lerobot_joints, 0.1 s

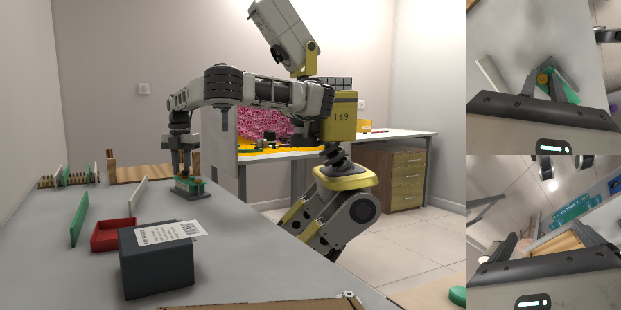R joints 99 52 -75 130 -71 103 -99, 309 -171 915, 0 0 -100, 0 100 0, 110. L joints 100 35 -103 101 -84 81 -46, 445 128 804, 1 0 -100, -94 35 0, 26. Torso joints 261. Base. Camera 284 1124 1022, 0 -99 -17, -100 1 -2
{"right_j1.pos": 99.1, "right_j2.pos": 51.7, "right_j3.pos": -74.9, "right_j4.pos": 129.6, "right_j5.pos": -71.1, "right_j6.pos": 103.2, "right_j7.pos": -99.1, "right_grip.pos": 100, "left_j1.pos": 99.6, "left_j2.pos": 34.8, "left_j3.pos": -102.9, "left_j4.pos": 100.6, "left_j5.pos": -83.9, "left_j6.pos": 81.4, "left_j7.pos": -45.9, "left_grip.pos": 24, "t1.pos": 261.2, "forward.pos": 0.0, "left.pos": 0.0, "turn_left.pos": 0.0}

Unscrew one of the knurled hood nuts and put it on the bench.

{"right_j1.pos": 99.1, "right_j2.pos": 51.6, "right_j3.pos": -74.9, "right_j4.pos": 129.5, "right_j5.pos": -71.1, "right_j6.pos": 103.2, "right_j7.pos": -99.1, "right_grip.pos": 100, "left_j1.pos": 99.5, "left_j2.pos": 34.7, "left_j3.pos": -102.9, "left_j4.pos": 100.5, "left_j5.pos": -84.0, "left_j6.pos": 81.3, "left_j7.pos": -45.9, "left_grip.pos": 0, "t1.pos": 261.1, "forward.pos": -0.3, "left.pos": 0.0, "turn_left.pos": 0.0}
